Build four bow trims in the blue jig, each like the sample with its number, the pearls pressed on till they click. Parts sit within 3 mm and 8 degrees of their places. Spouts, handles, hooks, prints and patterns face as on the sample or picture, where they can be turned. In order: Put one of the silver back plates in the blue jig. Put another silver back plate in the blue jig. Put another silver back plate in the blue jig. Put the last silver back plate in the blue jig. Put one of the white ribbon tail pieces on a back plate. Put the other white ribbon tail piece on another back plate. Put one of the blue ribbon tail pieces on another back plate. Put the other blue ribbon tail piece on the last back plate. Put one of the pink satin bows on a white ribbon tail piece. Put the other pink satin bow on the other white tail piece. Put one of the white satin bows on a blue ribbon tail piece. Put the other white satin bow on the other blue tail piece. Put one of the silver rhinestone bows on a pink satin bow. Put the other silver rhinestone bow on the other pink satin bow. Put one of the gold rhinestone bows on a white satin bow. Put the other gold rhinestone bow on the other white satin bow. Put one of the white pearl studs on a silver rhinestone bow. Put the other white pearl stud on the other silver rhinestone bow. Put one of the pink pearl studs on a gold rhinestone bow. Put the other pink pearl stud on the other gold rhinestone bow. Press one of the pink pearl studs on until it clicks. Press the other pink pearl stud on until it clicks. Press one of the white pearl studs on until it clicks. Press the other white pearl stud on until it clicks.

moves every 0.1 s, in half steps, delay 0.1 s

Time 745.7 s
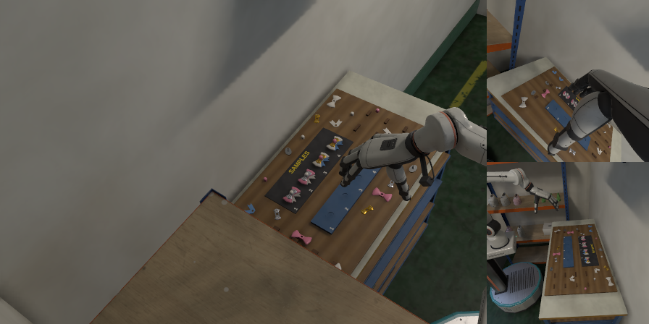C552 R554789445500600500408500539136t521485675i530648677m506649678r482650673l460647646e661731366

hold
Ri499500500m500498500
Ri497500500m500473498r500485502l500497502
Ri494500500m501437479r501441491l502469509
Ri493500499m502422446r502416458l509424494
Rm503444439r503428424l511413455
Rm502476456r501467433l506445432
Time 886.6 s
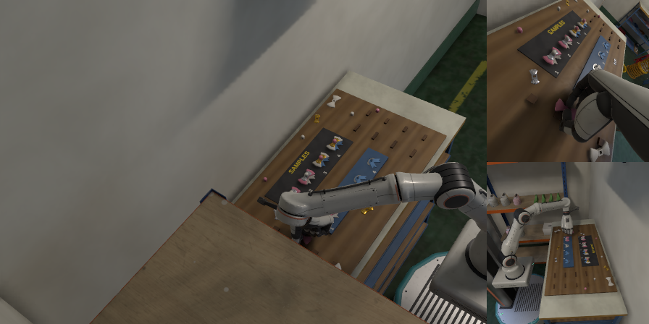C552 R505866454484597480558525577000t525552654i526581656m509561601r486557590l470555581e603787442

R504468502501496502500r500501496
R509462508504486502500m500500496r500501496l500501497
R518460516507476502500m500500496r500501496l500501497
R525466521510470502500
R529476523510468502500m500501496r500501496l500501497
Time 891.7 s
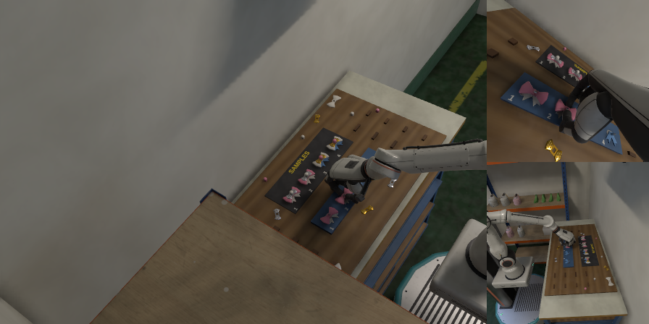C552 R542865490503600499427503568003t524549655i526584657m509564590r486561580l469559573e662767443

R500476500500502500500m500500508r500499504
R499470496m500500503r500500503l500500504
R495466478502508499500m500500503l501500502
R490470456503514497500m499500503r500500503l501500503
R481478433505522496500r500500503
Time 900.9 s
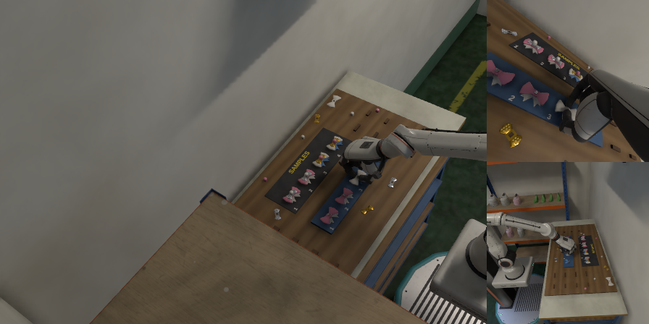C552 R555865508502600498425503566001t524550655i526581657m509563589r486560580l469560572e666768439

R503488500t500491500i499511500m500498509r500499505l500498505
R503482500t499487500i498514499m500498510r500496507l501497508
R501476502t498484504i497516502m500500509r500498508
R500472503t496484512i497516512m500501507r500500506l500500504
R499460508500504500500t498485518i498513520m500501505r500501505l500500502
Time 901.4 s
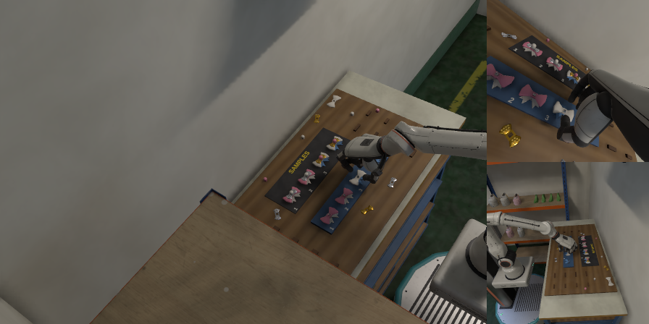C552 R555860508502600498425503566025t523534657i523599658m509561601r486557588l469556580e666768439

R498452520497512500500t500489517r500500503l500500502
R493452545497520500500i500505508r500500503l501500502
R487460570499524498500t500499503m500500501r500500502l501500502
R484478588500528500500t501500500
R482492601500532500500l500499501
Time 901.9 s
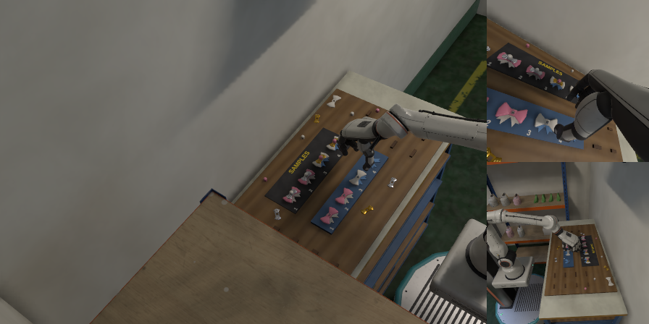C552 R553849520501600496436504577045t522521677i522613678m509562605r486558593l470556583e662767441

R480500607500534500500t500499500l500499501
R480502607502534499500
R483502605502532499500
R481500606502532499500
R482500608502534499500
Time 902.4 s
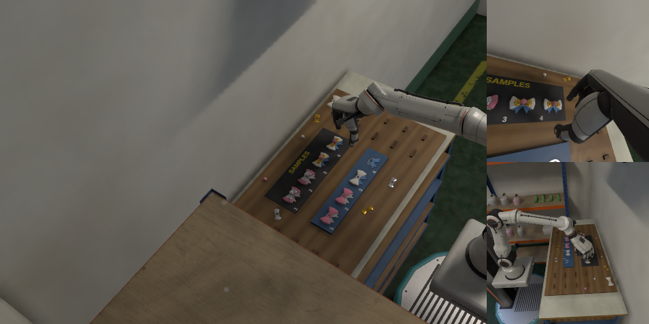C552 R548849548501600493463506593046t522520676i522613678m509562606r486557594l469555584e644769455

R481502606503534500500
R483502605503532500500
R480500605502532499500
R481502603502532499500
R483508599502530499500
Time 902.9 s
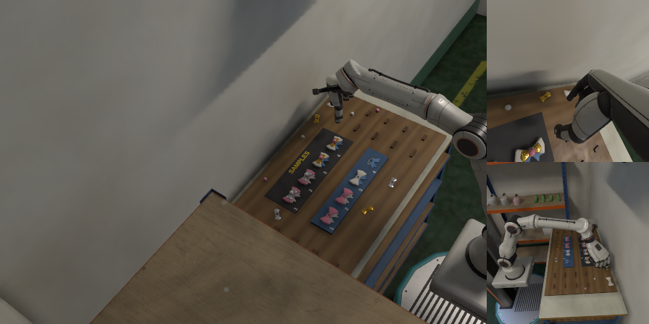C552 R542849577500600492494508600046t522520676i522613678m509562606r486558594l469555584e626779475

R486522581502526499500
R490534560502520499500
R492538535503512500500
R499534514503506500500
R501520502
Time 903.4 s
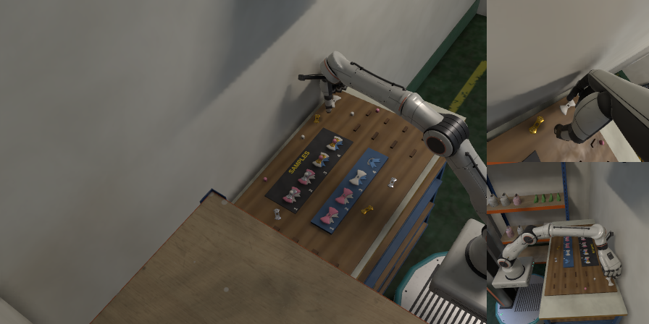C552 R539857594499600492513508599046t522520676i522613678m509562606r486558594l469555584e613796491

hold
hold
hold
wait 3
R499498498
hold
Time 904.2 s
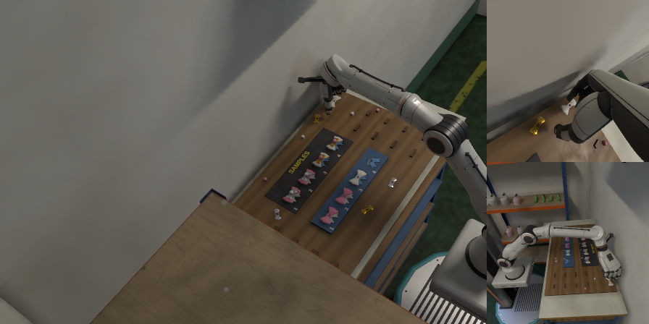C552 R539859594499600493513507599046t522520676i522613678m509562606r486558594l469555584e613796491

hold
hold
R506504498
R509510495
R506512495
R502512499
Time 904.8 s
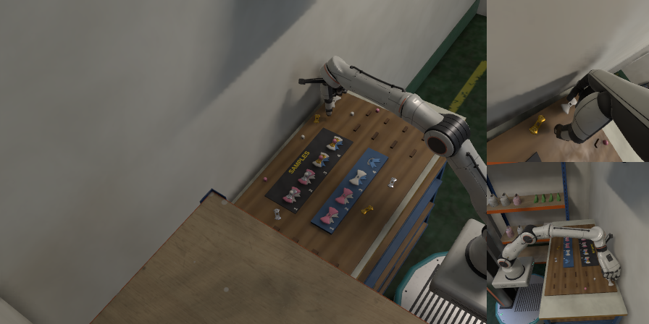C552 R540860594499600493514507599046t522520676i522613678m509562606r486558594l469555584e613796491

R502510499
hold
R509498495
R515498493
R518500493
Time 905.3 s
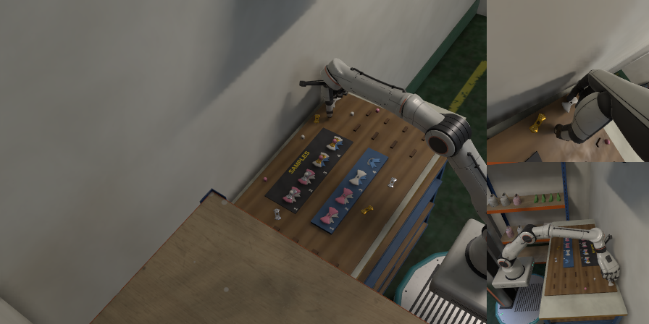C552 R541862593499600493514507599046t522520676i522613678m509562606r486558594l469555584e614795490

R518498493
R516498492
R516498492
R516498492
R518498493500502500500
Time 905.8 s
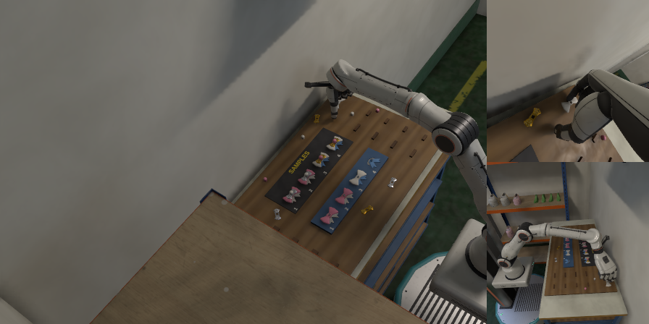C552 R545862592499600493513507599046t522520676i522613678m509562606r486558594l469555584e617791488

R518498493
R515498493
R507496496
R502490499
R497484500
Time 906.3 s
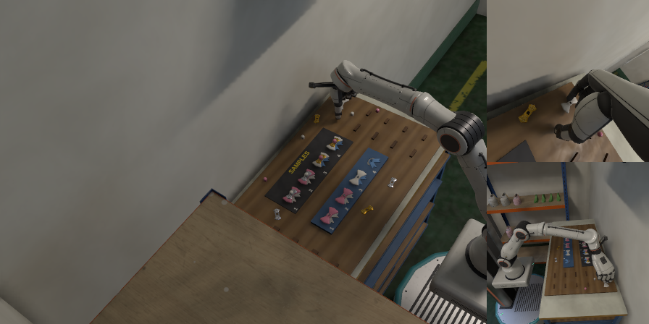C552 R548862591499600493514507599046t522520676i522613678m509562606r486558594l469555584e619788486

R497478500
R500472500
R502472499
R502480499
hold
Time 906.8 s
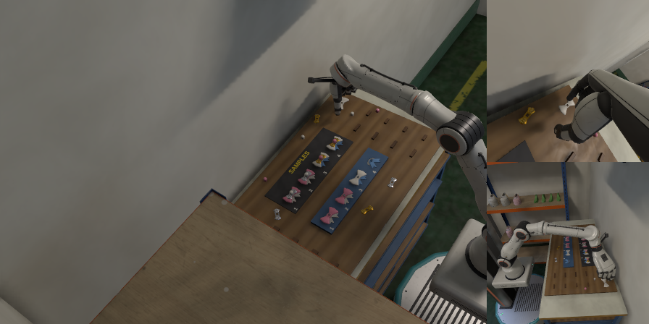C552 R547856591499600493514507599046t522520676i522613678m509562606r486558594l469555584e619788486

hold
R506494508501490502500t500501499i500497495
R511492517501480502500t500506492i500492485
R514492517503472503500t501511483i502489480
R511498514503468503500t501508483i502490485
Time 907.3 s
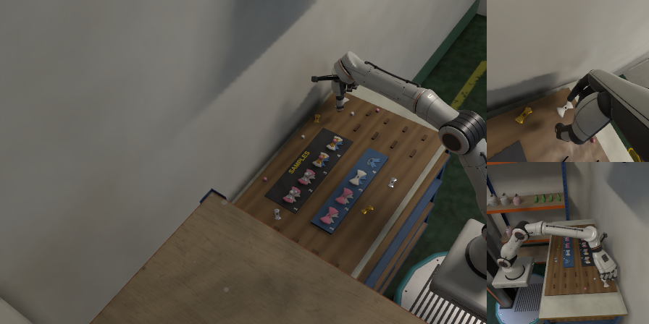C552 R549855593499600493504507600038t522524672i522605667m509562606r486558594l469555584e621787486

R512496511504466502500t500502491i502490493
R509498511504464502500t500504493i501490498
R509500511503464503500t501510496i501489500
R510502510503466503500t502511496i501495500
R510506510503466503500t501508499i500496500
